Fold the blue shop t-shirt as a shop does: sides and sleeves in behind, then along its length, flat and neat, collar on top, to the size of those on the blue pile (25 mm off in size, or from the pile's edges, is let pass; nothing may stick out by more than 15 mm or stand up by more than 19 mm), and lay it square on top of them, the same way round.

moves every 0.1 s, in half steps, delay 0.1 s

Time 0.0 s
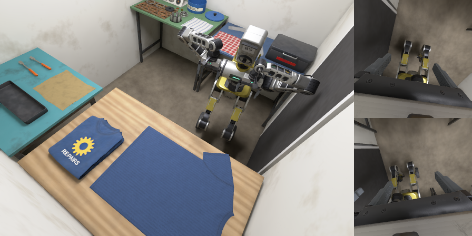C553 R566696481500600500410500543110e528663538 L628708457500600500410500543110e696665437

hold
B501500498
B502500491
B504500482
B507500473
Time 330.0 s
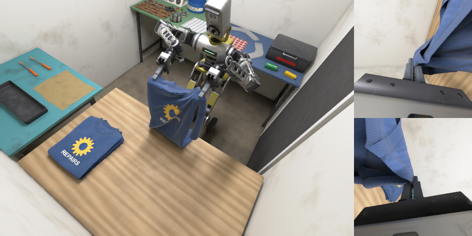C553 R486662426453535419482406470005e492655538 L540652391448534422519594528002e623678450

hold
hold
hold
hold
hold
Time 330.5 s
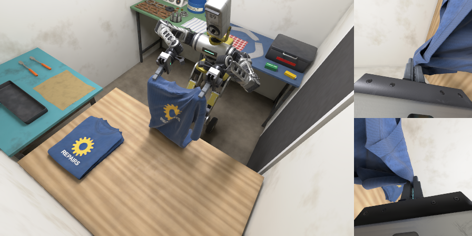C553 R486662426453535419482406470005e492655538 L540652391448534422519594528002e623678450

R497500505498502500500 L497500503 B501500501
R498500507 L497500505 B502500503
R498500507 L498500507 B502500505
R498498509 L498500507500502500500 B503500507
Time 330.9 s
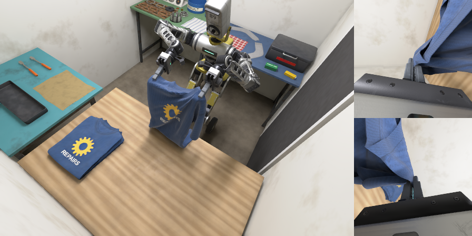C553 R486662426452534419482406471005e491655538 L540652391448534422519594528002e623678450

R497498513500502500500 L494498510 B504500509
R494500518 L491500513500502500500 B505500510
R491500521500504500500 L487500516500504500500 B505500511
R488498526500504502500 L484500518500504500500 B506500513
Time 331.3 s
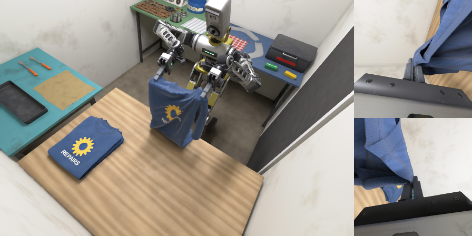C553 R488662424454534418483406471005e489655536 L542652390449534421519594529002e624678449

R486500528502504501500 L482498519500504500500 B507500515
R485502531502506500500 L479500522500506500500 B508500516
R484500533500506498500 L475500525498506500500 B508500516
R481498538500506500500 L471500526498506500500 B508500518
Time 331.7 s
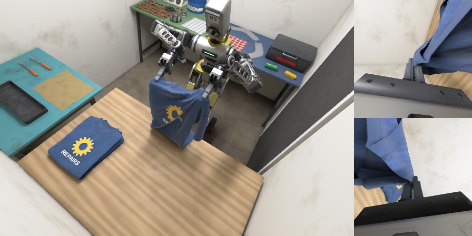C553 R489662424454534418483406470005e485654534 L544652390450535421519594529002e626678448

R477498541500508500500 L470500528500506500500 B509500519
R477500541500508500500 L470500528500508502500 B510500520
R476502543500508500500 L467498531500508502500 B510501521
R474500546500508500500e481494538 L465500532500508500500 B510501522
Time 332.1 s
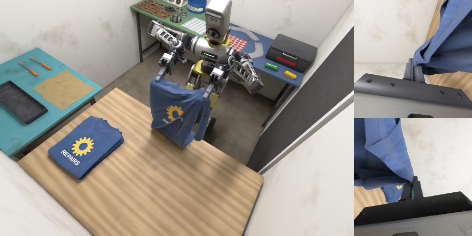C553 R490661423455534418483406470005e479653529 L545652390450534420518594529002e628678447

R475498548500508500500e481492538 L463498534500508500500 B510500523
R471500550500508500500e479498538 L461500534500508500500 B511500523
R467502551500510500500e477500539 L457500535500508500500 B511500523
R467502551500510500500 L457500535500510500500 B511500524
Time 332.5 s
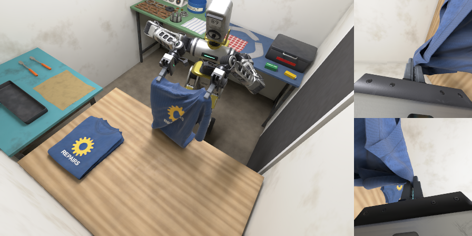C553 R491661423455534417484406470005e475653527 L546652390451534420518594529002e629678446

R470498553500510500500 L458498537500510500500 B511500525
R468498555500510500500 L458498537500510500500 B512500524
R468500553500510500500 L455500536500510500500 B512501524
R466500554502510500500 L453500536500510500500 B512501524
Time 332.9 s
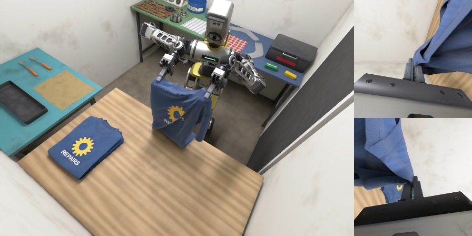C553 R491661422455534417484406470005e469653522 L546652390451534420518594529002e629677445

R468500553502510500500 L456500538498510500500e480492503 B511500524
R468500553500510500500 L455498536498510500500 B511500524
R466500554500510500500 L455500536500510500500 B511500524
R467500551500510500500e482508542 L457500533500508500500 B511500523
